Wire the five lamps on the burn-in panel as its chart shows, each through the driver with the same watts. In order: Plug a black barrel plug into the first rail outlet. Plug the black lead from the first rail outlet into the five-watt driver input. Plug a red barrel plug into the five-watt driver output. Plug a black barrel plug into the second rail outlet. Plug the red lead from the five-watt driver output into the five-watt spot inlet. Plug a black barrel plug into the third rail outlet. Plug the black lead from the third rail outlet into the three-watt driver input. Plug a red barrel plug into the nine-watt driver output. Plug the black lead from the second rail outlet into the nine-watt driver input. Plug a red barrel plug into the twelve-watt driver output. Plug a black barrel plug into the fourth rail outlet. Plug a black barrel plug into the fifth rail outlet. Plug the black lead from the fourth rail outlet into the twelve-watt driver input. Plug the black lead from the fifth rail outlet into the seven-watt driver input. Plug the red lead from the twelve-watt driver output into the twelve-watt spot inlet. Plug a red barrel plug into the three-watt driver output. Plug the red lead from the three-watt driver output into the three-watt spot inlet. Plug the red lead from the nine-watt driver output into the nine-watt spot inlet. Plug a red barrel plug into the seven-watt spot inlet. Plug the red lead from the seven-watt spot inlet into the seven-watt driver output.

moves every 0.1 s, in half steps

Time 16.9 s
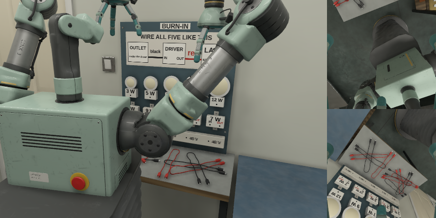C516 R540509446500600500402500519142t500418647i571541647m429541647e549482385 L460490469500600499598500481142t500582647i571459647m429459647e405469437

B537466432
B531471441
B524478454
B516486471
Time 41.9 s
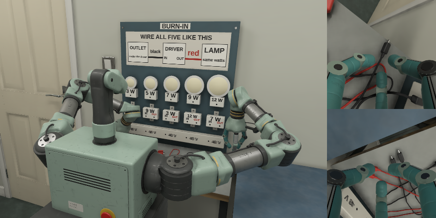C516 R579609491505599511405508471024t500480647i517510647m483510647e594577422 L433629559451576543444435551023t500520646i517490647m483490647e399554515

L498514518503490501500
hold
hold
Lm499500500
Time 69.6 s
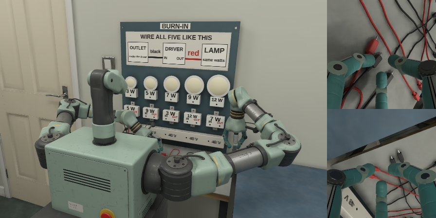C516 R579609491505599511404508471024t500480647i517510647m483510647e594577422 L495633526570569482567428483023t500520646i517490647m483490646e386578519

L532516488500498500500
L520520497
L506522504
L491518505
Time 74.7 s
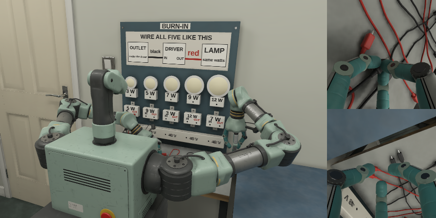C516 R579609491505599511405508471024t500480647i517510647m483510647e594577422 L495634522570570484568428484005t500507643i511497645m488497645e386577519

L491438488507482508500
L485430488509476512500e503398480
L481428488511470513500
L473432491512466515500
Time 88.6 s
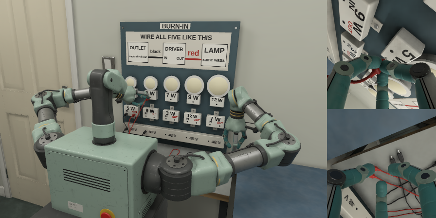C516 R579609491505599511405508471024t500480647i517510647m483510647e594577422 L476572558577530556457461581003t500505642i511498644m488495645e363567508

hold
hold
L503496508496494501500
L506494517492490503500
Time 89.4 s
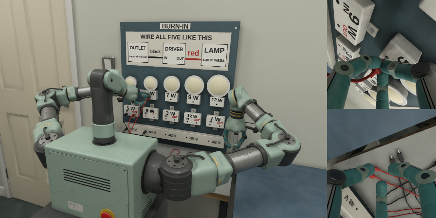C516 R579609491505599511405508471024t500480647i517510647m483510647e594577422 L477571562574534558453463580003t500506642i511498644m488495644e367566510

hold
hold
Lt500500501
L503498503
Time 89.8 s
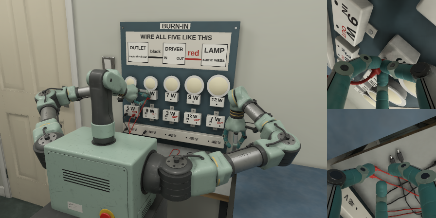C516 R579609491505599511405508471024t500480647i517510647m483510647e594577422 L477571562574534558453463580003t500506642i511498644m488495644e367566510

hold
hold
hold
L505500502502494499500t501499500i470502481m529509479
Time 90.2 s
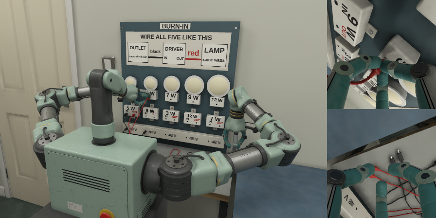C516 R579609491505599511405508471024t500480647i517510647m483510647e594577422 L477571563574534558453463580003t500505642i511498644m488495644e367566510

L504498501504488499500t501498499i469503479m530510477
L504498501m529509479
L505498502i468503479
L505498507502496499500
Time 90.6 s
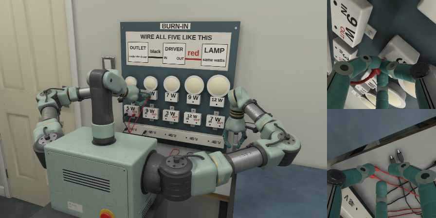C516 R579609491505599511405508471024t500480647i517510647m483510647e594577422 L477571563571532562449462578003t500505642i511498644m489495644e368566511

L505498509
L507498512t501499500
L508498516
L509498518t501500500
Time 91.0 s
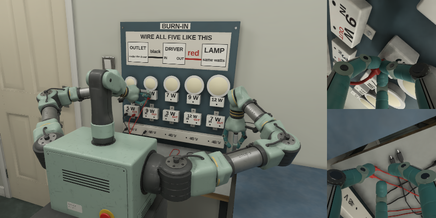C516 R579609491505599511405508471024t500480647i517510647m483510647e594577422 L478571563571532563449462577003t500505642i511497644m489495644e369566511

L509498520t501500500
L508500516t501500500e510494503
Lt500490493i475511482m524512483e507494502
hold
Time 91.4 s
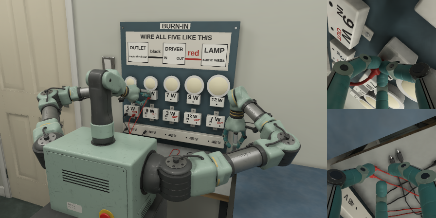C516 R579609491505599511405508471024t500480647i517510647m483510647e594577422 L478571564571532563449462577002t500504641i511498644m489495644e369565511

hold
Li474510482m524512483
Lt500492495
L505500507t500496498i486505493m513507493
L501498502t500500501i499500500m501500500
L499498498t500502500i501499500m499499500
L499498496t500503500i502498500m498499500
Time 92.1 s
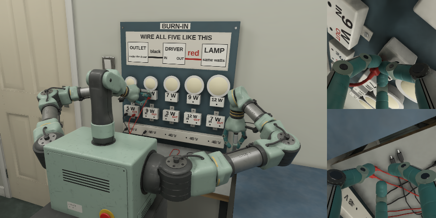C516 R579609491505599511405508471024t500480647i517510647m483510647e594577422 L478571565571532563449462577004t500504641i513498645m487494644e369565511

L493496486t500504500
L479490471500500500500m499499500
L464482460496498499500
L450476450489498500500
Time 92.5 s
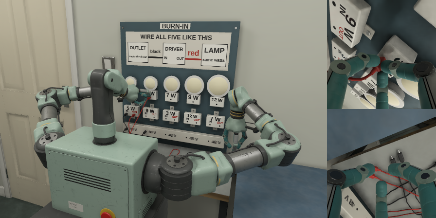C516 R580609491505599511404508471024t500480647i517510647m483510647e594577422 L476570562571532563448463577009t500508641i514497644m486493644e367564510

L436474440477494500500t500501501i501499500m501500500
L420474427460490502500t500506503i502497501m499499501
L406482417446484503500t500509505i502495502m498498502e444462450
L396496414433478503500t500509504i502495502m498498502
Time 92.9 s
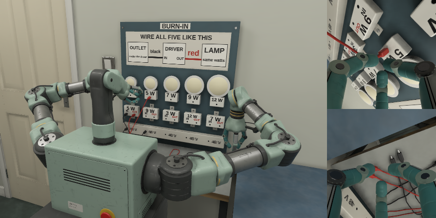C516 R579609491505599511404508471024t500480647i517510647m483510647e594577422 L464567552567543560444476580015t500513644i515494645m485492645e358561503

L394516424427472505500m498498501
L396536436424468508500t500503501
L403554450423464511500t500502501i501499500
L412568464424458513500
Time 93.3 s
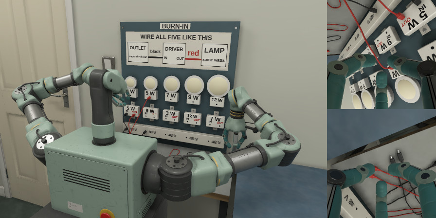C516 R579609491505599511404508471024t500480647i517510647m483510647e594577422 L448572541557567548432505573022t500519646i517491646m483491646e350558497

L420580474426454514500
L427588482430450517500i500499500
L432596489433450520500
L436604494437448525500e514504514
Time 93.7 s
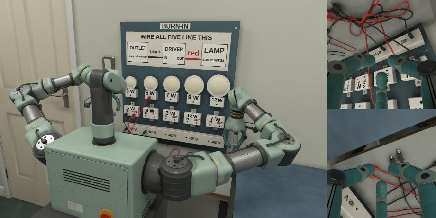C516 R579609491505599511405508471024t500480647i517510647m483510647e594577422 L435586537540586531415523548023t500519646i517490646m483491646e349559496

L442612498442446528500e520506520
L449622501447444530500e527512526
L460626506453448530500
L476624511463456526500
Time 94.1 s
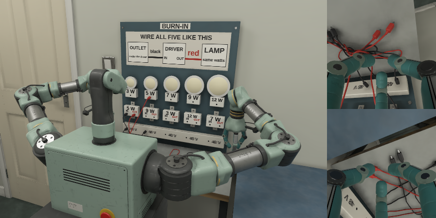C516 R579609491505599511405508471024t500480647i517510647m483510647e594577422 L426606537520597511403518514023t500519646i517490646m483491646e352561499

L488610515473466520500
L499594515484478514500
L503568509490488508500
L504538505497494503500
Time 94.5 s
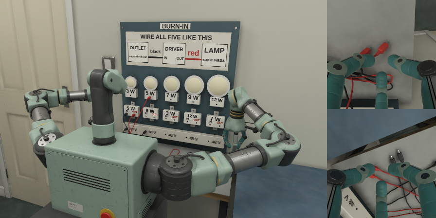C516 R579609491505599511405508471024t500480647i517510647m483510647e594577422 L425622539510600500401510497023t500519646i517490646m483491646e357565504

hold
hold
L499498498
hold
L497500499498502501500
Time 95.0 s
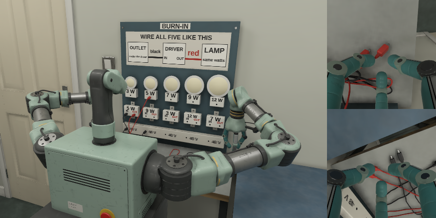C516 R579609491505599511405508471024t500480647i517510647m483510647e594577422 L425624539509600500401509496023t500519646i517490646m483491646e358566505

L496514501492508503500
L493528505484516504500
L492540507478524504500
L492546507474528503500
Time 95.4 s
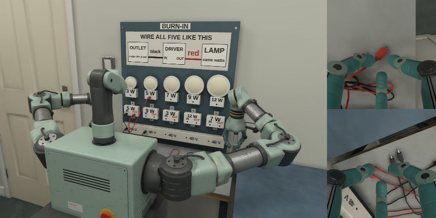C516 R579609491505599511405508471024t500480647i517510647m483510647e594577422 L424628540507600493400507502023t500519646i517490646m483491646e360568507

L495544504478524504500
L498538501484518502500
L501530497
L505522496
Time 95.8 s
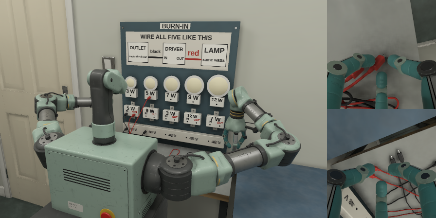C516 R579609491505599511405508471024t500480647i517510647m483510647e594577422 L424634540505598483401507512023t500519646i517490646m483491646e364570510

L504514494
L503506497t500496500i497502500m503501500
L501502497t500495500i496502500m504502500
L501500497t500495500i496502500
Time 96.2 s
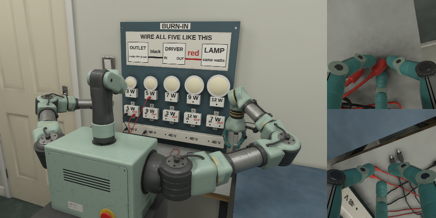C516 R579609491505599511405508471024t500480647i517510647m483510647e594577422 L425636540505598482401507513020t500517647i516491646m484491646e364571510

L501500497t500496500i496503500m504502500
Lt500497498i496503498m504502498
L501500497t500491495i488507493m512507493
Lt500485491i481510487m519511487
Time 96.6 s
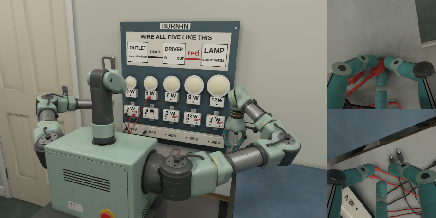C516 R579609491505599511405508471024t500480647i517510647m483510647e594577422 L425637540505598482401507513011t500513645i513494646m487493646e364571510

Lt500485492i479510486m521511486
hold
Lt500488494
Lt500489494
Lt500488493i478510486m522510486
Lt500487493i477510485m523511485
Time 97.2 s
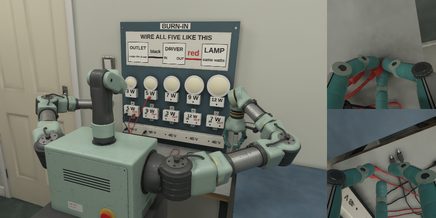C516 R579609491505599511405508471024t500480647i517510647m483510647e594577422 L425637540505598482401507513007t500510644i511495645m488494645e365571510

hold
Lt500489494i479508487m521509487
L495496498t500487493i477510485m523510485
L488490496501500502500
L476486494499498504500t500490494i479508487m521508487
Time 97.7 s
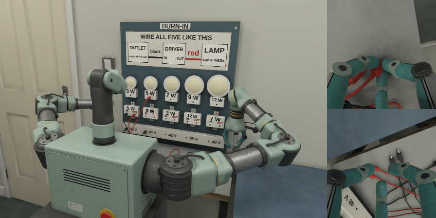C516 R579609491505599511405508471024t500480647i517510647m483510647e594577422 L424636540504598482401506513007t500509644i511494645m488494645e364571510

L464482490501494508500t500494497i483505491m517506491
L452480485502490516500i483505490
L441480483504486522500
L433482480505482530500m518506490
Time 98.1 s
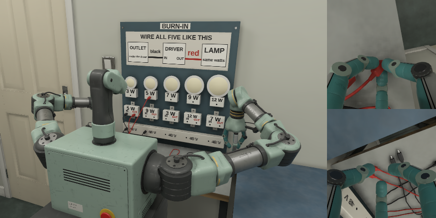C516 R579609491505599511405508471024t500480647i517510647m483510647e594577422 L417634538497598483400498508008t500509644i511493645m488494645e361569508

L428484477506480534500
L427488475509478537500i482506490e491470486
L425490476510476539500t500494497
L425490476512476538500m519506489
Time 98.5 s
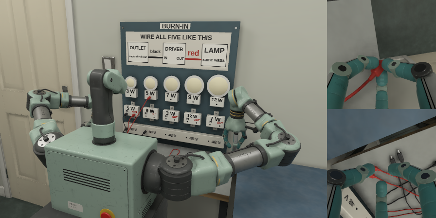C516 R579609491505599511404508471024t500480647i517510647m483510647e594577422 L405632535479597486402478495008t500509644i511493645m488494645e358565505

L425490476512478538500
L425492476512480534500
L428492477511482530500t500495497
L433494480508486523500
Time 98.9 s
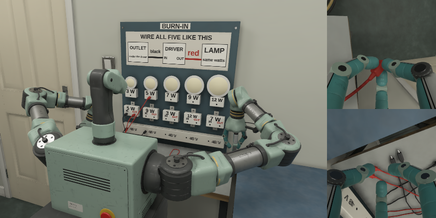C516 R579609491505599511405508471024t500480647i517510647m483510647e594577422 L393631531463592489409462482008t500509644i511493645m488494645e355562502

L440494481505492515500i481506489e474504482
L454494485503496509500t500495498m520505489e476510485
hold
hold
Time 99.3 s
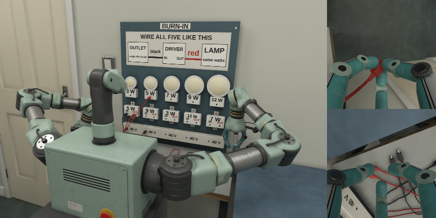C516 R579609491505599511405508471024t500480647i517510647m483510647e594577422 L386630530459591490412458479008t500509644i511493645m488493645e351562499

hold
L499498498t500496498m520506488
hold
hold
hold
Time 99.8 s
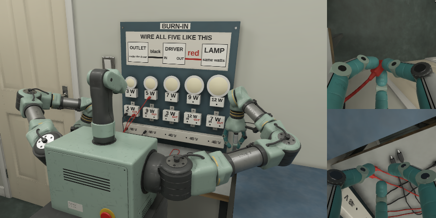C516 R579609491505599511405508471024t500480647i517510647m483510647e594577422 L385630529459590490412457479008t500509644i511493645m488493645e351562499

Li480505488
Lm521506488
Lt500497498
hold
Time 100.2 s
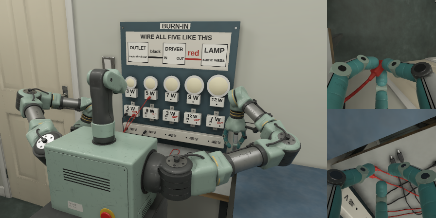C516 R579609491505599511405508471024t500480647i517510647m483510647e594577422 L385630529459590490412457479008t500509644i511493645m488493645e351562499

hold
Lt500497499
hold
L501498496m521505487
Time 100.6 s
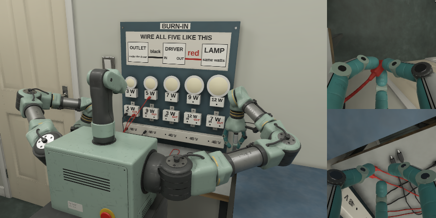C516 R579609491505599511405508471024t500480647i517510647m483510647e594577422 L385630529459590490412457479008t500510644i511493645m488494645e351562499

L510498488
L522500479499500504500
L537502467498500511500i479505488
L551504458496500518500
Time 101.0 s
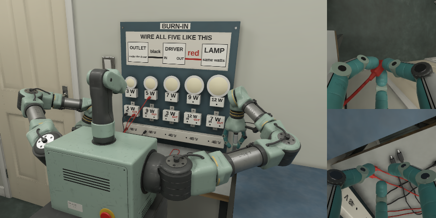C516 R579609491505599511405508471024t500480647i517510647m483510647e594577422 L388631527457590490413456479008t500510644i511493645m488494645e353562500

L564506453492500526500
L576508451493500532500i478506486m523506486
L586510456491500539500t500494497i476507484m525507484
L591512463491500539500t500493496i474508482m527508482
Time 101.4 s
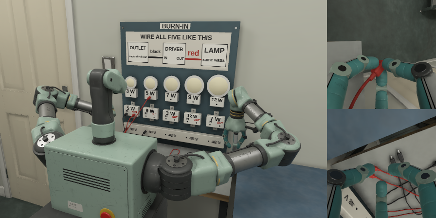C516 R579609491505599511405508471024t500480647i517510647m483510647e594577422 L399632520443581487421441481008t500510644i511493645m488494645e368560509

L590514473490500538500t500492496i473509482m528509481
L582516481493498532500
L570518487494500524500t500499500i480505488m520503489
L552520490495500517500t500491495i485509491m516509491
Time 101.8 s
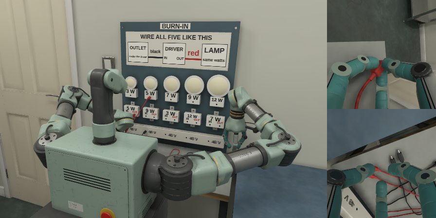C516 R579609491505599511405508471024t500480647i517510647m483510647e594577422 L412634516428568483434426484007t500509644i511493645m488494645e392562517

L532522495
L516522496499500504500t500491495m516508491
L506514498t500497498i490505495m511504495
Lt500505501i499499499m501499499
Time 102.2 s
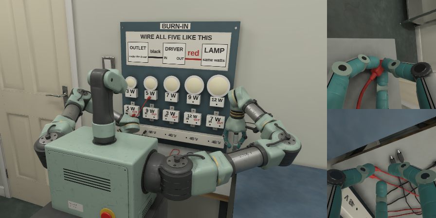C516 R579609491505599511405508471024t500480647i517510647m483510647e594577422 L416638516425564482437423485007t500509644i512495645m488495645e399565519

Lt500510502i505496501m495496501
Lt500510502i505495501m495495501
Li505495502m495495502
Lt500502501i502498501m498498501
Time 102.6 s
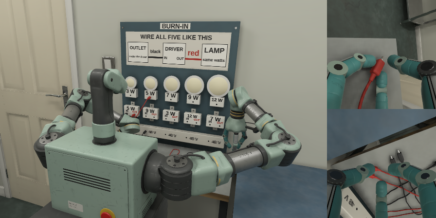C516 R579609491505599511404508471024t500480647i517510647m483510647e594577422 L416638516426564482437424485022t500520646i516491646m483491646e399565519

hold
hold
L497496499
L499494498i501499501
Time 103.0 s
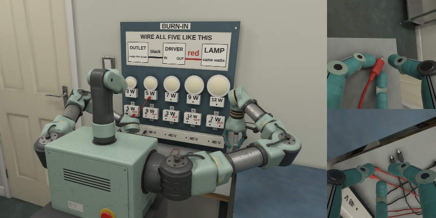C516 R579609491505599511404508471024t500480647i517510647m483510647e594577422 L416638516426564482437424485023t500520647i517491646m483491647e399565519

L502492499
L509488501
L520480503
L532472507
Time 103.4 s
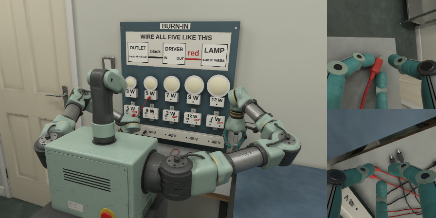C516 R579609491505599511404508471024t500480647i517510647m483510647e594577422 L417637516426564482437424485024t500520647i518490647m483490647e400564519

L546464511
L551462511
L539470509
hold
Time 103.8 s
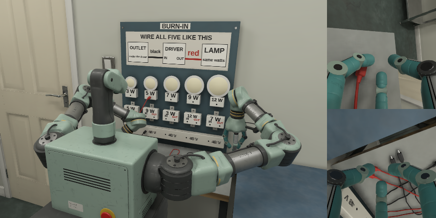C516 R579609491505599511405508471024t500480647i517510647m483510647e594577422 L425631518426564482437424485024t500520647i518490647m483490647e407560518

L506492500
hold
hold
L497496499
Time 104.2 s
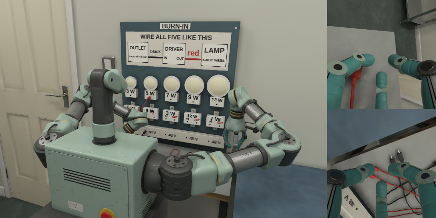C516 R579609491505599511405508471024t500480647i517510647m483510647e594577422 L426630518426564482437424485024t500520647i518490647m483490647e408560517

L487488500501500491500
L474478505505500479500
L460468512508502457500
L451464518512502438500
